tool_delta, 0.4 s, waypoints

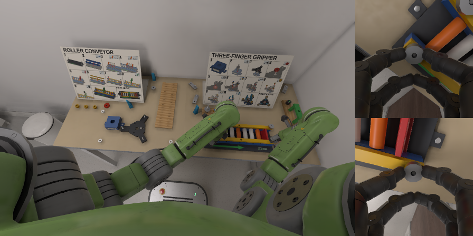R 484 719 239, 0 100 0, 98 0 22, 17, tips 18 -16 145, 18 16 146, -18 5 141, -18 -5 141. L 173 719 266, 0 100 0, 78 -1 63, 17, tips 18 16 146, 18 -16 145, -18 -5 141, -18 5 141. Base. Camera 795, 0 88 47, 100 0 0

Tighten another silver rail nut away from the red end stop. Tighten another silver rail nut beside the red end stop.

R500495500500500530486t500526487i500462478m500476485r500524485 L505488500500499578485t500473486i500536479m500524485r500476485 B500500500
